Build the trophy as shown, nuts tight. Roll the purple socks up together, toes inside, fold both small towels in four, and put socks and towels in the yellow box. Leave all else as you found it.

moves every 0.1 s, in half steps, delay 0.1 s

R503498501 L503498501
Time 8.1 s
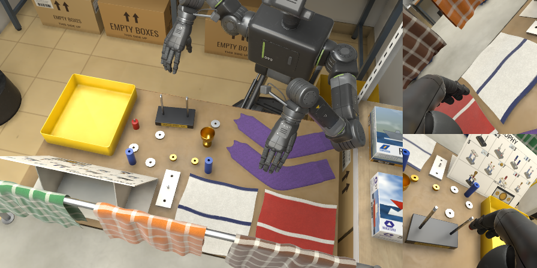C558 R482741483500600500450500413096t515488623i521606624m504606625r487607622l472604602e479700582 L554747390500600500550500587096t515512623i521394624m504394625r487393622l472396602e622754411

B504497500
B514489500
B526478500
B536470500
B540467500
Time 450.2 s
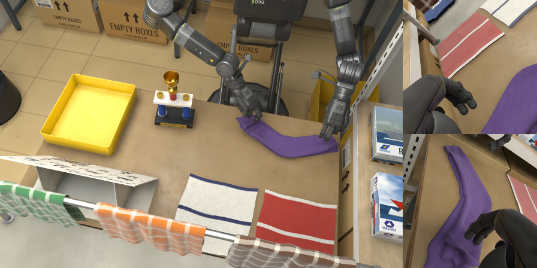C558 R545780453500600500576500435058t515510624i523583625m506583625r490541566l479539559e462704505 L609767425500600500531500595044t515483624i524424625m506424625r490460566l479461559e648765501

L487484496500514500500
L492490499
hold
hold
hold
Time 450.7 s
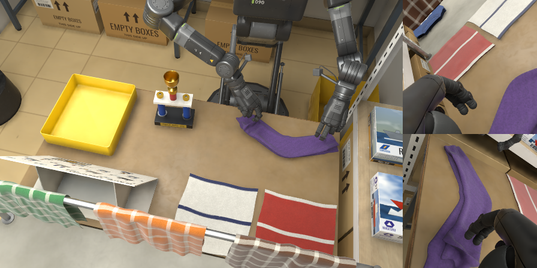C558 R545779453500600500576500435058t515510624i523583625m506583625r490541566l479539559e462704505 L606763423500600500541500591044t515483624i524424625m506424625r490460566l479461559e647762498

R502504502500500498500t500503500i500499500m500499500
R504510501t500508500i500496500m500497500r500500499l500500499
R506518501498500498500t500502500i500499500m500499500r500500501l500501500
R506522501497500496500t500499500r500500501l500500501 L500498500
R506524501497500496500i500501500l500500501
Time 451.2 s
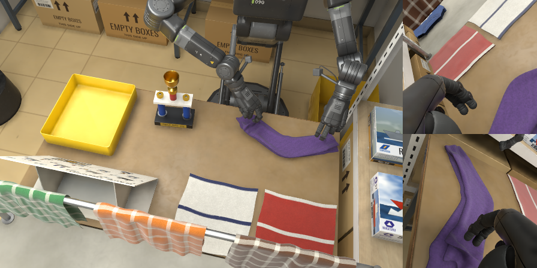C558 R546782453501600499576499435051t515515624i523581625m506581625r490540566l479539559e462706505 L606763423500600500541500591044t515483624i524424625m506424625r490460566l479461559e647762498

R506524499497500496500
R506524499
R504524501498500498500
R502520502
R500516502
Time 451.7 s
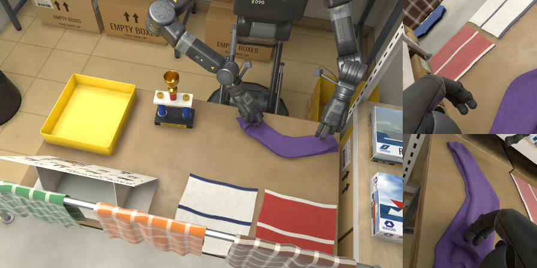C558 R547789452503600498576496435054t515512624i523581625m506582625r490540566l478539560e463711504 L606763423500600500541500591044t515483624i524424625m506424625r490460566l479461559e647762498

R498512500
R498508502
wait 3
Rm500499500
R500500502
hold
hold
Rm501499501
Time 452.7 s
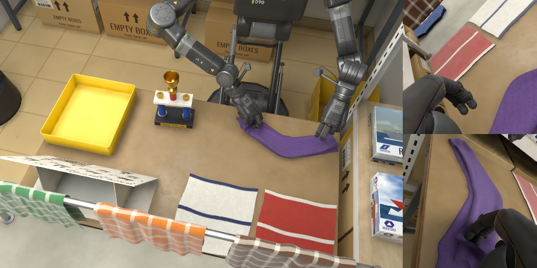C558 R547791452503600497576496435054t515512624i523581625m506581625r490540566l478539560e464713504 L606763423500600500541500591044t515483624i524424625m506424625r490460566l479461559e647762498

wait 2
R502500502t500505500i500495500m500495500
R504500499m500494500
R506502497t500505500i500495500
R506502497t500504500i500495500m500494500
R506500497t500504500i500495500m500494500
R504500497i500496500m500495500
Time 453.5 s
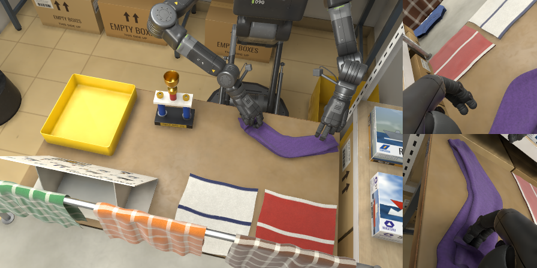C558 R548791451504600497576496435042t515518624i523575625m507575625r490540566l478539560e465714504 L606763423500600500541500591044t515483624i524424625m506424625r490460566l479461559e647762498

R504500497t500504500i500496500m500495500
R504500497t500504500i500496500m500495500
R504500497t500504500i500496500m500495500
R506502497t500504500i500496500m500495500
R506502497t500504500i500496500m500495500
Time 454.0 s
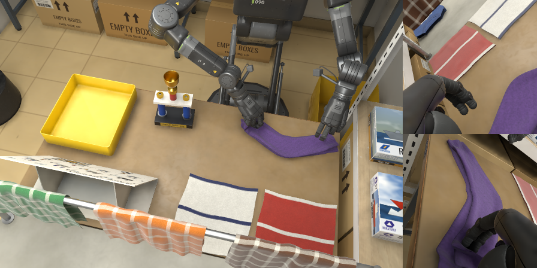C558 R549791450504600497576496435030t515523624i523569625m507568625r490540566l478539560e466714503 L606763423500600500541500591044t515483624i524424625m506424625r490460566l479461559e647762498

R504502497t500504500i500496500m500495500
R504500497t500504500i500496500m500495500
R504500497t500504500i500496500m500495500
R506502497t500505500i500496500m500495500e511496492
R504502497t500505500i500496500m500495500
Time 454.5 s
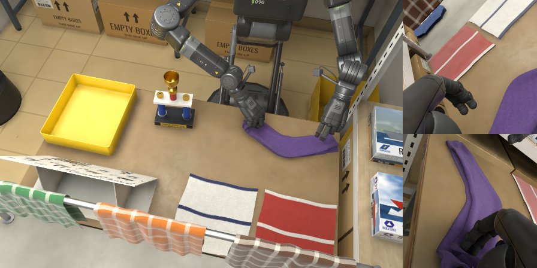C558 R551791449503600497576496435018t515528624i523562625m507561625r490540566l478539560e467714502 L606763423500600500541500591044t515483624i524424625m506424625r490460566l479461559e647762498

Rt499505500i500497500m500495500
Rt499505500i500497501m500495500
Rt500506500i500497501m500495500
Rt500506499i500496500m500495500
Rt500508500i500494500m500494500
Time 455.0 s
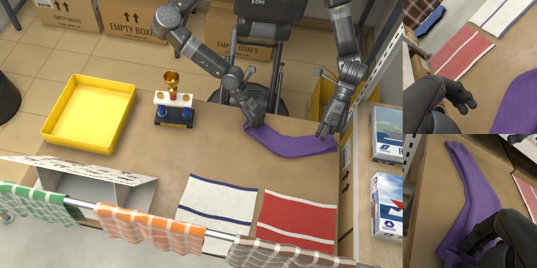C558 R552791448503600497576496435007t515534625i523556626m507554626r490540566l478539560e468713501 L606763423500600500541500591044t515483624i524424625m506424625r490460566l479461559e647762498

Rt500508499i500494499m499499499
Rt500504499i500493499
Rt501514496i499494498m499493497r500500499l501500499
Rt502526490i497489495m499487494r500500497l501500497
Rt504537483i495484492m498482491
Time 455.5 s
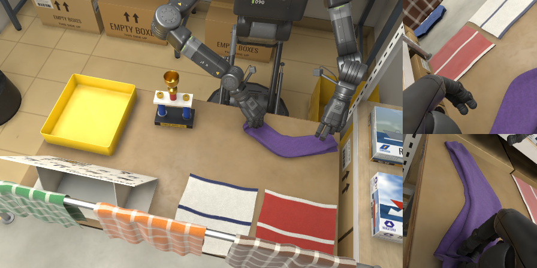C558 R552791448503600497576496435002t515535626i524552626m506553626r490540566l479539559e468713501 L606763423500600500541500591044t515483624i524424625m506424625r490460566l479461559e647762498

Rt504539481i495483492m498482490r500500497l501500497
Rr500500497l501500497
Ri497482492
Rt505538482r500500497l500500498
R500500500503500504500r500500497l500500498
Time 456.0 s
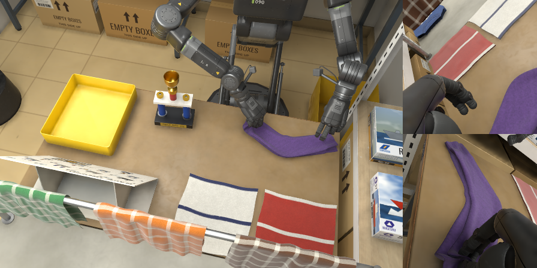C558 R552791449503600497576496435001t515536626i522552626m506552626r491540561l480539555e468713501 L606763423500600500541500591044t515483624i524424625m506424625r490460566l479461559e647762498

R502494500506500509500l500500498
R504488497510500515500r499501497l500501498
R505480495515500520500
R509476494518500521500
R511476494520500523500r500501499l500501499
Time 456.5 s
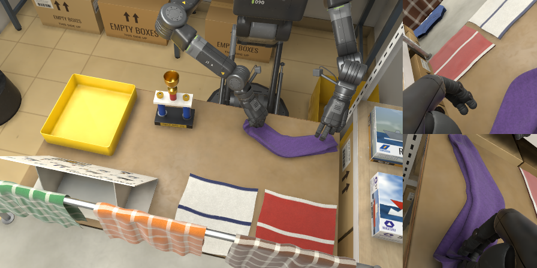C558 R552789448492600506576510436001t515535626i523551626m506551625r490541557l479540552e473709498 L606763423500600500541500591044t515483624i524424625m506424625r490460566l479461559e647762498

R511480494520500523500
R513482492520500523500r500502499l500501499
R513484490518500521500
R515486490518500521500l500501500
R515490490518500523500
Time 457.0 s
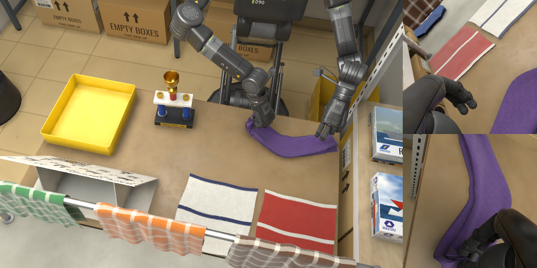C558 R554784446474594522572534439001t515535626i523551626m506551625r490543556l478541551e486704492 L606763423500600500541500591044t515483624i524424625m506424625r490460566l479461559e647762498

R518496487518500523500
R518500485518500521500
R520504485518500521500
R520510485515500520500
R518516487513500516500
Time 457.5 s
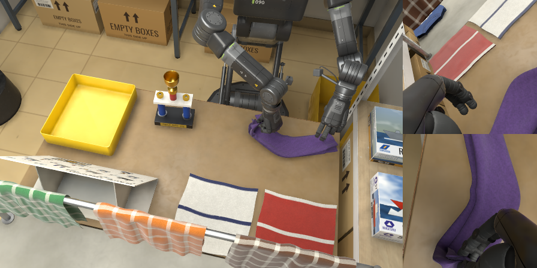C558 R558784443457582537563557446001t515535626i523551626m506550625r490543556l478542551e505707487 L606763423500600500541500591044t515483624i524424625m506424625r490460566l479461559e647762498

R513516490510500511500e565538502
R507514495505500507500e545536503
R502508500503500504500
hold
R498498502
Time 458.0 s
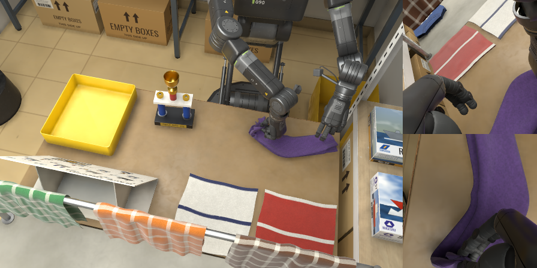C558 R561787441451576542558564450001t515535626i523551626m506550625r490543556l478542551e519714487 L606763423500600500541500591044t515483624i524424625m506424625r490460566l479461559e647762498

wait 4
R498496502
hold
hold
hold
R502496498
R507494495498500498500
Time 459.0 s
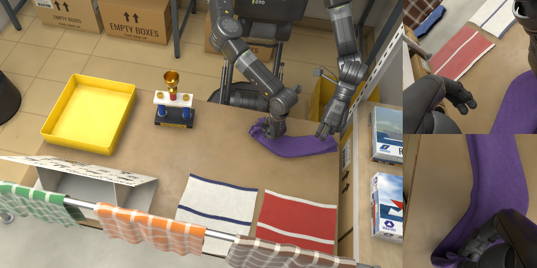C558 R561787441451577542558564450001t515535626i523551626m506550625r490543556l478542551e520714487 L606763423500600500541500591044t515483624i524424625m506424625r490460566l479461559e647762498

R513496492495500497500e512512502
R515498490495500495500e511516504
R514502488495500493500e511518504
R512504488493498493500e511514502
R509504492495500495500e507514503
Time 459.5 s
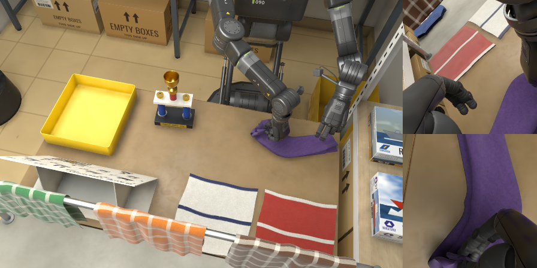C558 R564787438454579540560561448001t515535626i523551626m506550625r490543556l478542551e522717488 L606763423500600500541500591044t515483624i524424625m506424625r490460566l479461559e647762498

R508504497495500497500e505512503
hold
hold
hold
hold
R498496500t504538482
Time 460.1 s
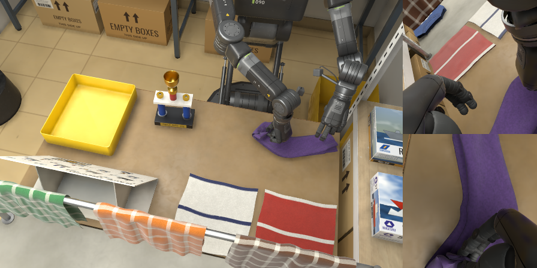C558 R566789436456582537562558447001t515535626i523551626m506550625r490543556l478542551e523719488 L606763423500600500541500591044t515483624i524424625m506424625r490460566l479461559e647762498

R500494500t503528488i498491495m499492494r500499502l500499501
R500492502t501508496i500505499m500506499r500498506l501499503e504506501
R500490502500500498500t500493499i501515500m500516500l501498507e502508500
R500492500t500489499i500515500m501516501r500499507l500499504
R502490500497500496500t500487500i500513500m501512501
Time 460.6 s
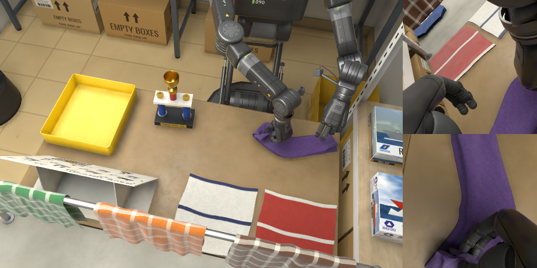C558 R566787436456582537562557447012t515534624i524561625m506561625r490541562l479540556e523719488 L606763423500600500541500591044t515483624i524424625m506424625r490460566l479461559e647762498

R502488500495500495500t500494500i500504500m500504500r500499503l500500502
R502484500495500493500t500499500
R500486500m500499500r500500501
Rt500501500m500499500
Rl501499501
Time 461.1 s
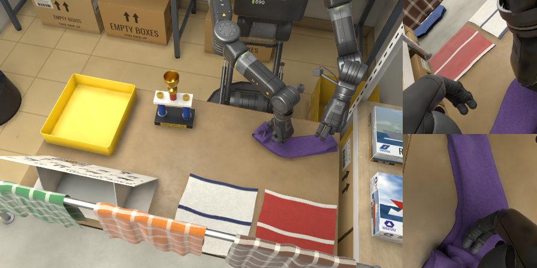C558 R567785435459584535564554445027t515526624i524568625m506568625r490540566l478540558e520718488 L606763423500600500541500591044t515483624i524424625m506424625r490460566l479461559e647762498

hold
hold
hold
R498492502495500495500t500494500i500506500m500506500
R497482505490500489500t500489500i500511500m500512500
R493472505485500482500t500484500i500516500m500516500
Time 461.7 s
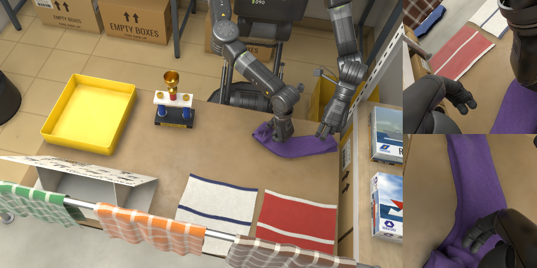C558 R568784435461586533565551444033t515523624i524571625m506571625r490540566l479539559e519718488 L606763423500600500541500591044t515483624i524424625m506424625r490460566l479461559e647762498

R491468508480500479500t500486500i500513500m500513500
R489474510480500475500
R488482512480500475500
R484490515480500475500
R482492515480500475500
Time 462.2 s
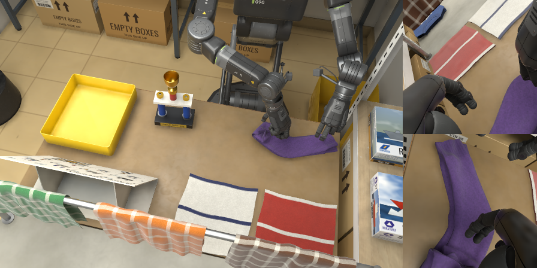C558 R566779436478596518573528438064t515507624i524586625m506586625r490540566l479539559e499717489 L606763423500600500541500591044t515483624i524424625m506424625r490460566l479461559e647762498

R482494515480500475500
R482496515480500475500
R482498517482500477500
R482498517480500477500e438518532
R484498517482500477500
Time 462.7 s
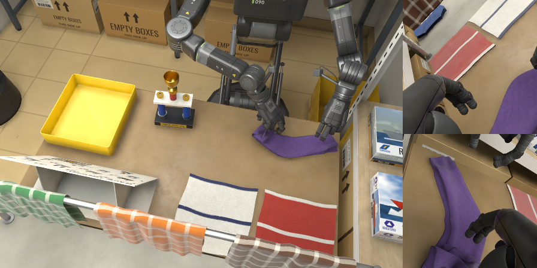C558 R563778439499600500576501435064t515507624i524586625m506586625r490540566l479539559e480722496 L606763423500600500541500591044t515483624i524424625m506424625r490460566l479461559e647762498

R486496514484500478500
R487498510487500484500
R493498507491500491500
R497500505
R498498502500500498500
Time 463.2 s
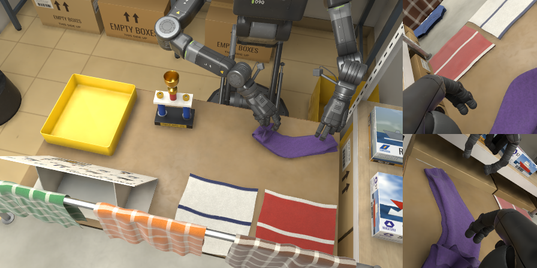C558 R561778441512599489575483436064t515507624i524586625m506586625r490540566l479539559e470726502 L606763423500600500541500591044t515483624i524424625m506424625r490460566l479461559e647762498

hold
hold
R495506505498500498500t500504500i500498500m500497500
R489514508495500497500t500509500i500492500m500492500
R484522513495500495500t500513500i500488500m500488500
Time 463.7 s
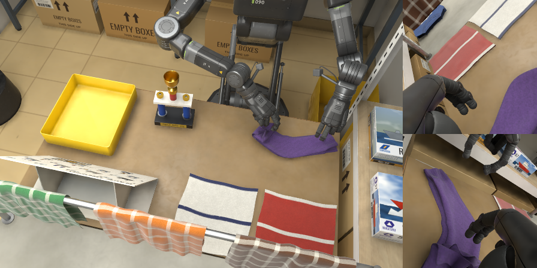C558 R560779441514598488575482436061t515509624i524585625m506585625r490540566l479539559e469727503 L606763423500600500541500591044t515483624i524424625m506424625r490460566l479461559e647762498

R482526513495500493500t500504500i500499500m500498500
R483532511495500495500t501514498i500494499m500494498r500500498l500500499
R489534508495500497500t500501500i500496500m500497500r500500499l500500501
R495530505t500501500i500498500m500498500l500500501
R498524502500500498500t500511498i499493499m500493499r500500499l500500499
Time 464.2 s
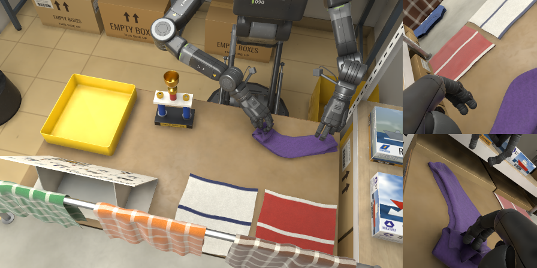C558 R557787443518597484574476437037t515522624i524574625m506574625r490540565l479539559e466733508 L606763423500600500541500591044t515483624i524424625m506424625r490460566l479461559e647762498

R500516502t500499500i500499500m500499500r500500501l501500500
R500510502t500505500i500496500m500497500r500500499l500500499
Rt500493501i501502500m500503501r500500501l500500501
Ri500502500
Rm500503501
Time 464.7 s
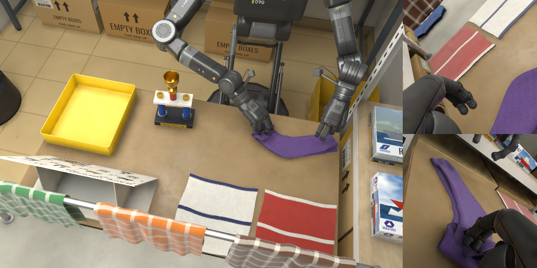C558 R557790443519597484574476437033t515524624i524572625m506572625r490540565l479539559e466735509 L606763423500600500541500591044t515483624i524424625m506424625r490460566l479461559e647762498

R500500502t500496501
hold
Rt500496500
Rt500496500
R500502500503500504500t500504500i500496500m500495500
R504502497510500511500t500503501
R506502497510500513500t500503500i500496500m500494499
R506502497t500504500i500496500m500494500 L500498502
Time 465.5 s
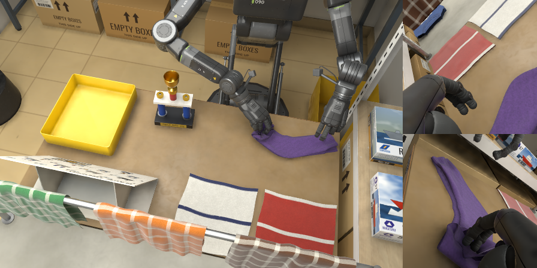C558 R557790443516598487575480437032t515523624i523571625m506571626r490540566l479539560e467734507 L606763423500600500541500591044t515483624i524424625m506424625r490460566l479461559e647762498

R504502497t500505500i500496500m500495500
R502502500497500496500i500496500m500495500
R502502500495500495500t500504500i500496500m500495500
R502502500493500493500t500504500i500496500m500495500
R502502500493500493500t500505500i500496500m500495500
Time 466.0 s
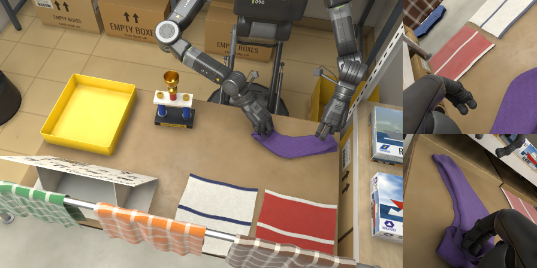C558 R558790442515598488575481437020t515529625i523565625m506564625r490540566l479539560e469734506 L606763423500600500541500591044t515483624i524424625m506424625r490460566l479461559e647762498

R502504500495500493500t499505500i500496501m500494500
R502502500495500495500t499505500i500496501m500495500
R500502500t500505500i500495500m500494500
Rt500506500i500494500m500494500
Rt500507499i500494499m500494499
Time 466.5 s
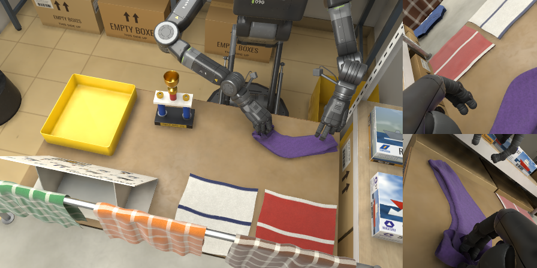C558 R559790441519597483574474438009t515534625i523558626m506558626r490540566l479539560e468736507 L606763423500600500541500591044t515483624i524424625m506424625r490460566l479461559e647762498

Rt500508499i500493499m500498499
Rt500509499i500493499
Rt500505499i500495500m500497499
Rt501517494i498492497m499490496r500500499l500500499
Rt503529487i496486493m498484492r500500497l501500497
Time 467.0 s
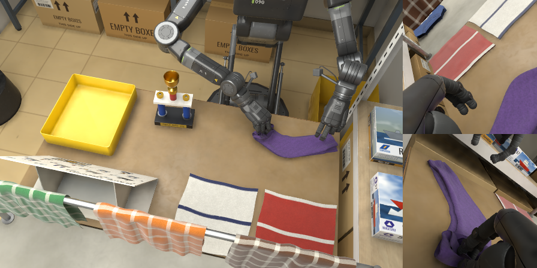C558 R559790441520597483574474438003t515537626i525554627m507557626r490540566l479539560e468736507 L606763423500600500541500591044t515483624i524424625m506424625r490460566l479461559e647762498

Rt504537481i495483491m498481490
Rt504536482r500500497l501501497
Rr500500497l501500497
hold
Rr500500497l500500498
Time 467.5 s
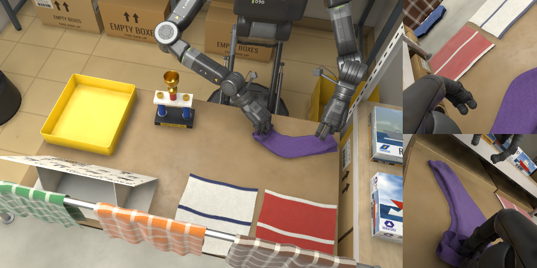C558 R559790441520597483574474438000t514540625i521554626m506554626r490540562l479540556e468736507 L606763423500600500541500591044t515483624i524424625m506424625r490460566l479461559e647762498

Rl500500498
Rr500501497l500500498
R495500505505502505500l500501498
R491494508509502509500e500478490
R484492513510500513500r499501499
R479492518510500513500l500501499
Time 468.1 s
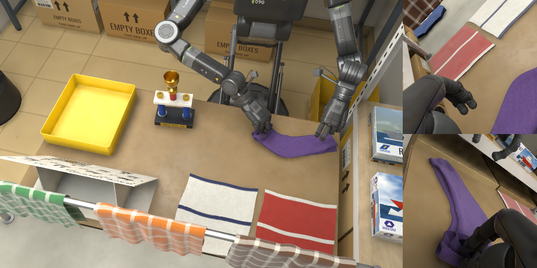C558 R558789442516598487574479436000t514540625i521554626m506554626r491541557l479540552e468734506 L606763423500600500541500591044t515483624i524424625m506424625r490460566l479461559e647762498

R473494521510500513500r499501499
R473496521510500513500r500501499l500501499
R475496520510500511500r500502499
R477496520510500511500
R480498515507500507500
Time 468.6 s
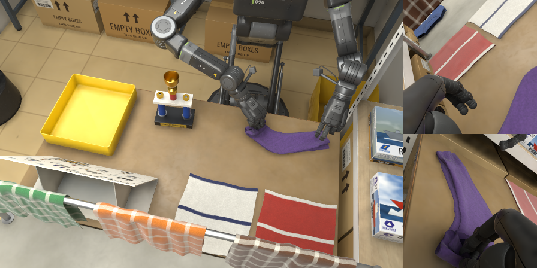C558 R552789447506600495576492435000t514539625i521554626m506554626r490543556l478542551e466729506 L606763423500600500541500591044t515483624i524424625m506424625r490460566l479461559e647762498

R487498510505500505500
R495498507
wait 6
R500500502
hold
hold
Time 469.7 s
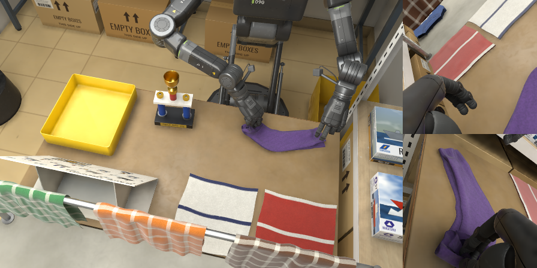C558 R550789448503600498576497435000t514539625i521554626m506553626r490543556l478542551e465727506 L606763423500600500541500591044t515483624i524424625m506424625r490460566l479461559e647762498

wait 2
R502494500503496504500
R502490500505490507500
R506484499508484513500
R506480497511482517500
R510476496511482518500
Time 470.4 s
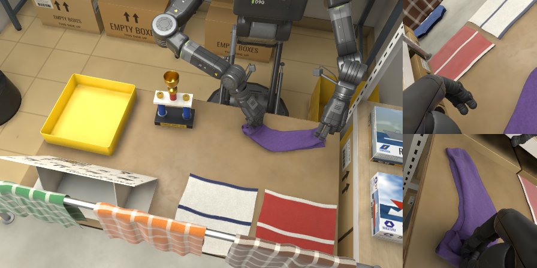C558 R550787448497600502581504441000t514539625i521554626m506553626r490543556l478542551e467725504 L606763423500600500541500591044t515483624i524424625m506424625r490460566l479461559e647762498

R511478494513484518500
R515478494513488520500
R519478491514494522500e559466462
R521480491514498526500
R522482488514500526500
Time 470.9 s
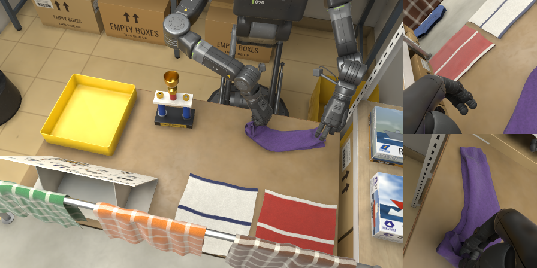C558 R553782446479597512584525451000t514539625i521554626m506553625r490543556l478542551e478718496 L606763423500600500541500591044t515483624i524424625m506424625r490460566l479461559e647762498

R526486486514500526500
R528492485514500526500
R532500485514500526500
R536504482514500524500
R535512480511500520500
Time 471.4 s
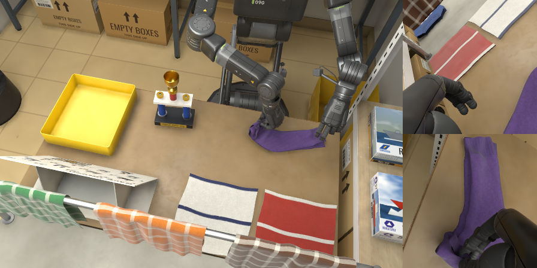C558 R559780443458587525575549456000t514539625i521554626m506553625r490543556l478542551e498713489 L606763423500600500541500591044t515483624i524424625m506424625r490460566l479461559e647762498

R534520482509500517500e601526500
R526526486506500513500
R521528491503500508500
R513522494
R508514497
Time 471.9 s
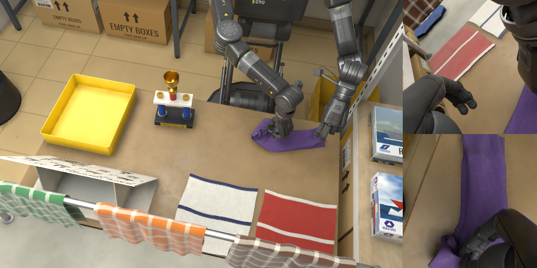C558 R566786439448580531569560460000t514539625i521554626m506553625r490543556l478542551e522718488 L606763423500600500541500591044t515483624i524424625m506424625r490460566l479461559e647762498

R502506500
hold
R498498502500500500500
hold
hold
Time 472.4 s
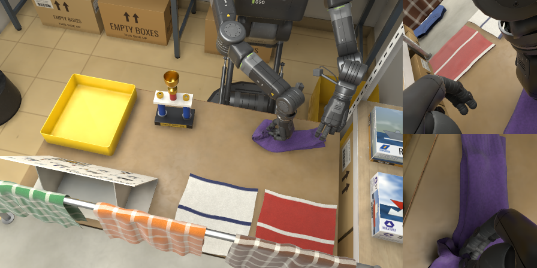C558 R567787438448580531569560460000t514539625i521554626m506553625r490543556l478542551e524720489 L606763423500600500541500591044t515483624i524424625m506424625r490460566l479461559e647762498

hold
hold
R498498502
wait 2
R499498504500492500500
R501498504500484498500
R501500504498478498500
R500500502497478496500
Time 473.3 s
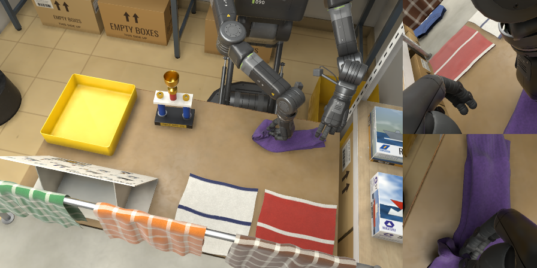C558 R567788438447580527572560464000t514539625i521554626m506553625r490543556l478542551e525720489 L606763423500600500541500591044t515483624i524424625m506424625r490460566l479461559e647762498

R500500502499476496500
R502498502499476496500
R503498504500480498500
R500498502498486498500
hold
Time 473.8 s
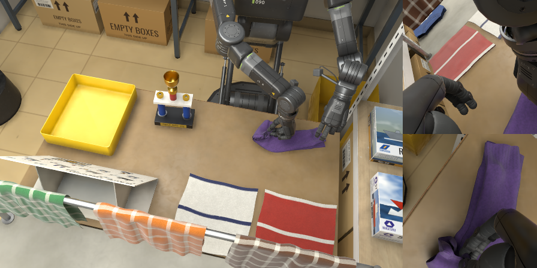C558 R568788438444582516579558478000t514539625i521554626m506553625r490543556l478542551e524720489 L606763423500600500541500591044t515483624i524424625m506424625r490460566l479461559e647762498

R498498502
hold
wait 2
R498496502t504531485i499484493m499486492r500500501l500500501
R500494502t502515493i501496497m500497496r500499502l501499503
R500492502t501495498i502509499m500510499r500499505l501498507
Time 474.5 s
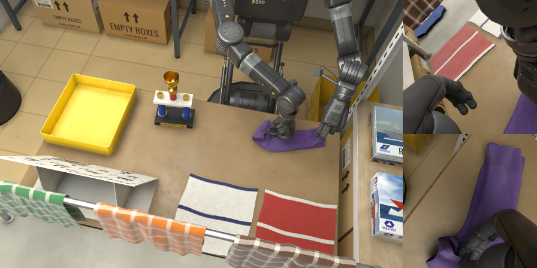C558 R568788437444582514579557479000t515539625i522554626m508553625r490543556l478542551e523720489 L606763423500600500541500591044t515483624i524424625m506424625r490460566l479461559e647762498

R502492502t500487500i502516501m499513500r500498505l500498505
R502492502500498498500t500484500i501514500m499513501
R502490502499498496500t499490501i500507500m499507501r500500502l500500502
R502484502499500494500i500500499m500502500r500500502
R502482502499500492500r500500502l501500502
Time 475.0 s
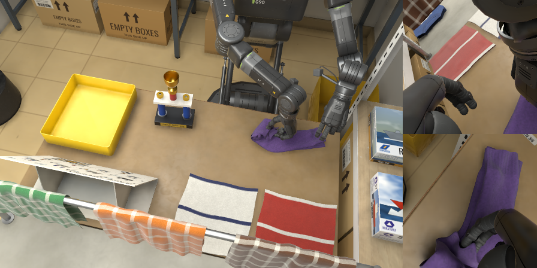C558 R569786437446583514580556480028t515525624i524569625m506568625r490541562l478539558e523720489 L606763423500600500541500591044t515483624i524424625m506424625r490460566l479461559e647762498

R502486502t500501500i500499500m500499500r500500502
R498494502499500496500r500500502
hold
Rr500499501
Rr500499501
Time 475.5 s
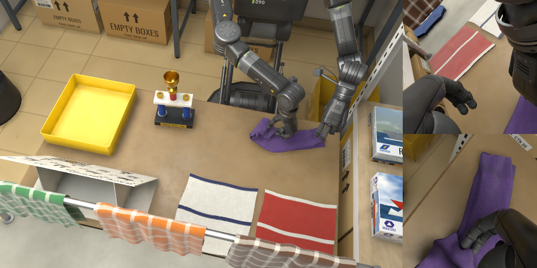C558 R570785437449585513582553479026t515526624i524568625m506567625r490540566l479539559e521719488 L606763423500600500541500591044t515483624i524424625m506424625r490460566l479461559e647762498

hold
R498494502498500498500t500494500i500506500m500506500
R496486503497500492500t500489500i500511500m500512500
R494476503495500485500t500488500i500511500m500512500
R492468503494500477500i500507500
R488468502493500471500e429494499
R482474503493502469500
